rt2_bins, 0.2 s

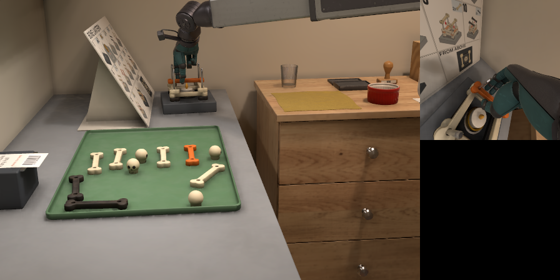R 854 -272 82, 1 0 -100, 57 -82 0, 20, tips 15 30 122, 23 65 122, 6 64 123, -8 29 65, -18 31 57. Base. Camera 110 1231 431, 38 -87 -31, -92 -39 -2

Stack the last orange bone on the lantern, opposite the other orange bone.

0 128 128 139 128 128 128 194 128 128 128 128 129 129 128 128 128 127 129 135 128 128 131 128 128 128
